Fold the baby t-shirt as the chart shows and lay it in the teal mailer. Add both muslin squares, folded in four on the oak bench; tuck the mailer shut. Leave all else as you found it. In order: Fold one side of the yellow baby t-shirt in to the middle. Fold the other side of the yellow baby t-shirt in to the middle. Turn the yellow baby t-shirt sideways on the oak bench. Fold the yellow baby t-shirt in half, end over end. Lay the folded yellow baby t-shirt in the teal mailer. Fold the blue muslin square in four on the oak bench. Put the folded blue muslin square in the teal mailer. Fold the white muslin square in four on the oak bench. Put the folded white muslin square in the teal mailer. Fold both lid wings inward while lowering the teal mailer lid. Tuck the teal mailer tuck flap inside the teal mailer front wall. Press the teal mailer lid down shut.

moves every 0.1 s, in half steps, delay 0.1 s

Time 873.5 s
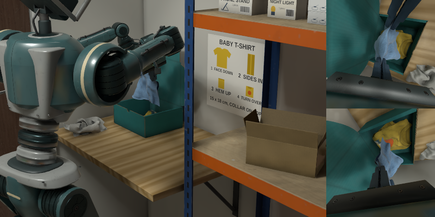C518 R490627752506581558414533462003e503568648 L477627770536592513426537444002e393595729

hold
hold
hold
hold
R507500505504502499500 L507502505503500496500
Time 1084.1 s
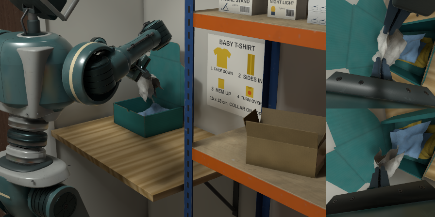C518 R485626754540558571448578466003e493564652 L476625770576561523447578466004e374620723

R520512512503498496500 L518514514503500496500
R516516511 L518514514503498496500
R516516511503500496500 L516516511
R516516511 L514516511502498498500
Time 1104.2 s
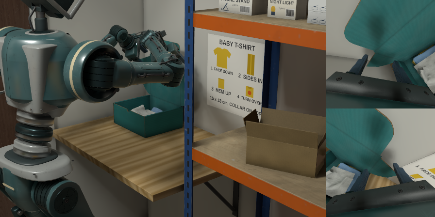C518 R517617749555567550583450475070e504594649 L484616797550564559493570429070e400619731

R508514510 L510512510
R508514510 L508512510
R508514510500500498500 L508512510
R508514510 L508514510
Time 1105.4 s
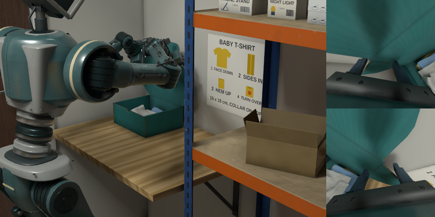C518 R522625754556566550583449475070e500597652 L488623802550564559493571429070e403617730

hold
hold
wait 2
R502500498502502502500 L498500502499496496500
R500502498505506507500 L498500502495492493500
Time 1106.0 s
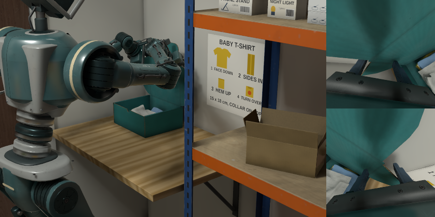C518 R522626754555567550583450475070e500597652 L488624802550563559494570429070e403618730

R501502496508510510500 L496502501491488492500
R501504494510514512500 L496500501492486490500
R501506494512514512500 L494502501490484488500
R499506496512514512500 L494502501490484488500
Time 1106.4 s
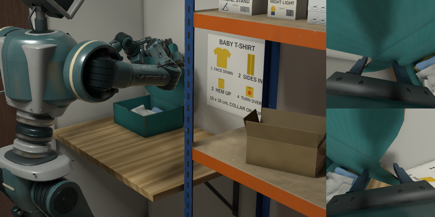C518 R522626753554568550584458465070e501598651 L487623802549563560505566425070e403618729

R501506496510514512500 L496504501490484488500
R500506498510514512500 L496504501488484488500
R498508498512516512500 L493504503488484489500
R501508496512516512500 L493506503488484489500
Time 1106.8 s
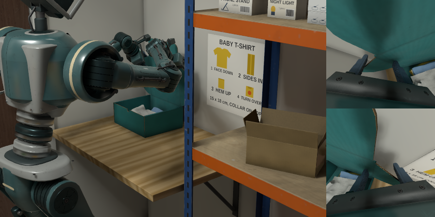C518 R521626752553568550583468454071e501600651 L485623802548564560520559422070e404619728

R500510498510516512500 L496506501488484488500
R500508498510516512500 L496508501488484488500
R500508498512516512500 L496508501488482488500
R500510498512518512500 L498508500488482488500
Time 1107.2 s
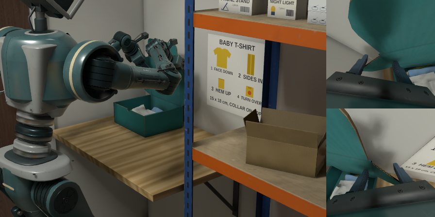C518 R521627751552570549579481442070e500602650 L484623802546564561535549421070e405620727

R498510500512518512500 L498508500488482489500
R498508502512516512500e500502498 L496510499488482489500
R498506502510516512500e498502500 L498510500488482488500
R498506502510516510500 L498510500488482488500
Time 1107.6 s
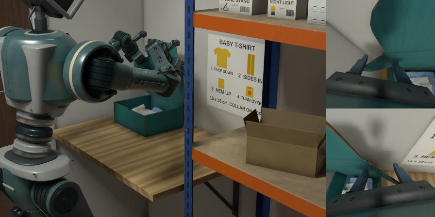C518 R520628750552570549574491433070e500603650 L483622801545565561547541422070e407620725

R496506501512516511500 L498510498486484489500
R496506501512516512500 L498510498486484489500
R495506503512516512500 L498510498488482488500
R493504503512516511500 L499510496489482486500
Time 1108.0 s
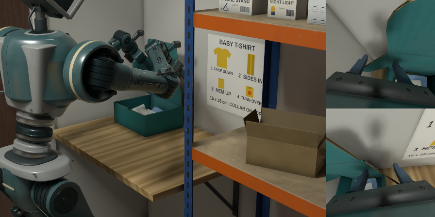C518 R519628750551571548566503425070e499605650 L482623801543567561559530425070e408621724

R493504505512516511500 L501512494487484485500
R493504505512516511500 L501512494488484488500
R493504505509514508500 L501512494490486490500
R495504503507510505500 L503512494491490492500
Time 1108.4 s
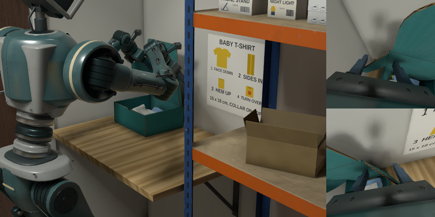C518 R518629750551571548557514419070e497606651 L481623800542567561570519431070e409622722

R497502504
L504506499496498497500
hold
L504506501
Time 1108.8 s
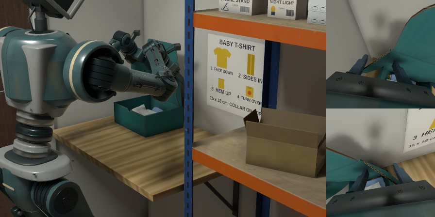C518 R517629750552571548554517418070e497607651 L481623799542568560572515433070e410622722

R502502502500502500480 L504506501498500500480
R500502502 L504508499498502500500
R497500504496500499500 L505508497496504499500
R495498505494498501500 L507508493492506498500
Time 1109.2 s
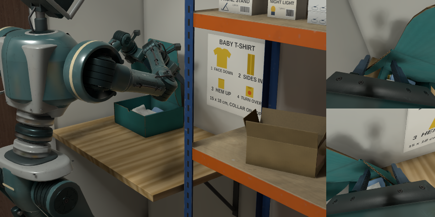C518 R517629750552571547554516417051e496606652 L481624799542569559571514432051e410622722

R493498505492498500500 L508506491490508500500
R493498505492498498500 L508508491490510500500
R493496503492498498500 L508508491490510500500
R493496503492498500500 L506508491490508500500
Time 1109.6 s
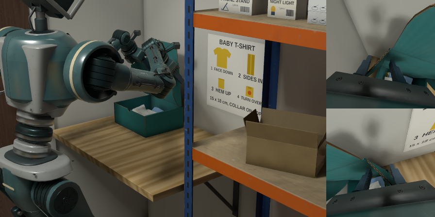C518 R516628751551574544555512417050e495604654 L482625798545572552568510427051e410620723

R491498504490498500500 L506506491490508500500
R491498504490498498500 L506506491492510500500
R493496505492498498500 L508506491492510500500
R493496503492500500500 L508506491490510500500
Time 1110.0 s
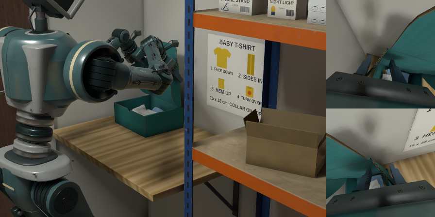C518 R514628752551576540556506418051e493601657 L483626796548576544563505423051e410618724

R493498503492500500500 L506506491490508498500
R493498505492498498500 L503506493492506498500
R495498503494498499500 L503506494494506501500
R498498502 L503502496
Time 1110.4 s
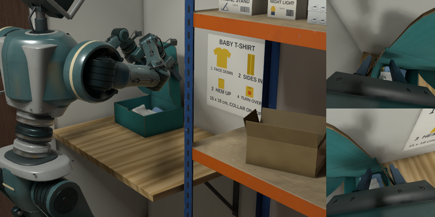C518 R513627752551578536557501418051e490599659 L484626795551578536559500419051e411616725

hold
L502500498
hold
R498500502500500500463 L502500498500500500463
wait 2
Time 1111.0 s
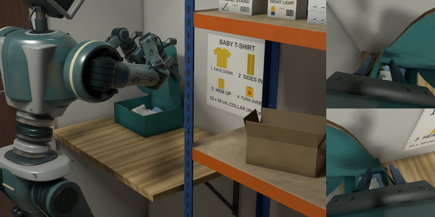C518 R513627752550579536558500418046e490599659 L484627794550579535558499418045e411616725

R500500500
hold
hold
hold
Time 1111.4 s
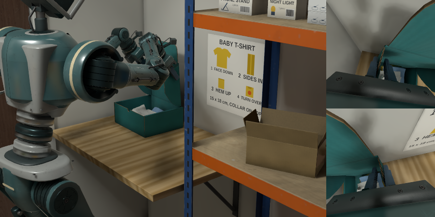C518 R513627752550579536558500418014e490599659 L484627794550579535558499418014e411616725

hold
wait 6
R500502498500506500496 L500500502500496498496
R503502496500512500500 L499500504500492498500
R500500498500514500500 L499502504500490500500
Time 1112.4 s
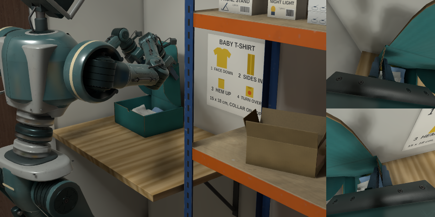C518 R513627752552579534554500416010e489598660 L484627795550578537560499420010e411616725

R502500498500514500500 L497502504500490500500
R502500498
L500500502
hold
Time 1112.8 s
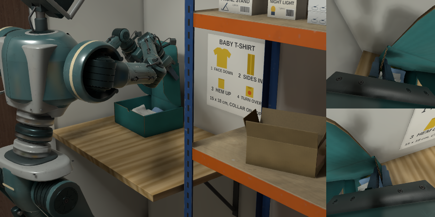C518 R514627752554579530549500413010e488597661 L484627795549578539563499423010e411617724

hold
hold
R498500500500500500496 L500500500502500500496
hold
hold
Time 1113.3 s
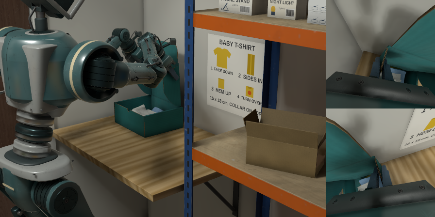C518 R513627751554579531549500413010e488597661 L484627795549578539563500423003e411617724

hold
hold
hold
hold
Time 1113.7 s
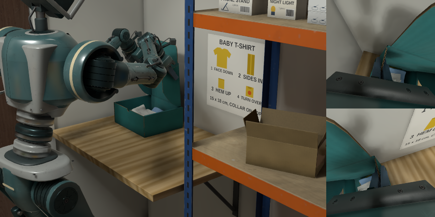C518 R513627752554579531549500413003e488597661 L484627795549578539563500422003e411617724

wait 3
R500500498500502498500 L498500500
R496502497503502496500 L494502497503498496500
R495502495505500493500 L493502497503498493500
R493502495503500493500 L491504496505500493500
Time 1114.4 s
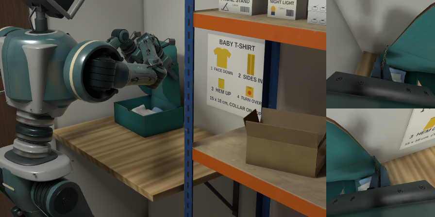C518 R512627751556576533549501413003e489599660 L483627794551576541563499423003e410619723

R493504495503502493500 L493504497505500493500
R493504495505502493500 L493504497503500493500
R493504495505500493500 L493504497503498494500
R493504495503500493500e510506492 L493504497505498495500
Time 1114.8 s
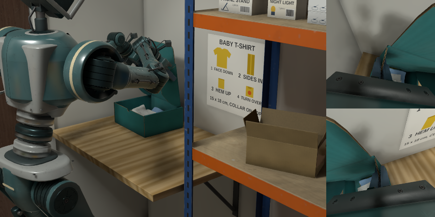C518 R511628750560572535549502413003e490603658 L481627794555572543563498422003e408624721

R493504495503500493500 L493504497505498493500
R493504495503500494500 L493504497505500493500
R493504495503502494500 L493504497505500495500
R493506495503502493500 L493504497505498495500
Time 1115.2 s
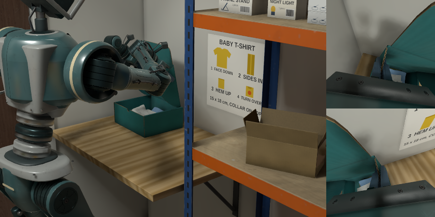C518 R509628749564568537549502413003e492604656 L480628792558567545563498422003e405629719

R495506495505500493500 L493506497503498493500
R495506495505500493500 L493506497503500493500
R495506495503502494500 L493504497505500495500
R495506495503502494500 L493506497505498495500
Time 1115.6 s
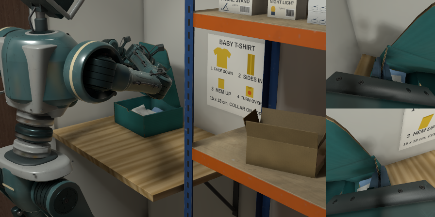C518 R508629748567563540549502413003e492607655 L478629791562562548563497422003e402633716

R495506495503502493500 L493506497505498493500
R495506495503500493500 L493506497505498493500
R495506495503500494500 L493506497503498494500
R495506495505502495500 L494506497503500494500
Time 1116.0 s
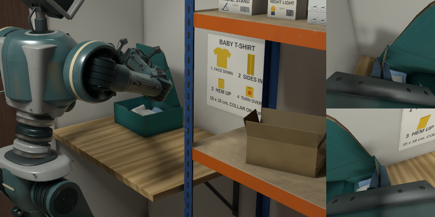C518 R506630747570558542550503413003e493609653 L477630790565557550563497422003e400637713

R495508495505502493500 L493506497505500495500
R495508495503502493500 L493506497505498493500
R495508495503502494500 L494506497505498493500
R495508495503500494500 L494506497505498495500
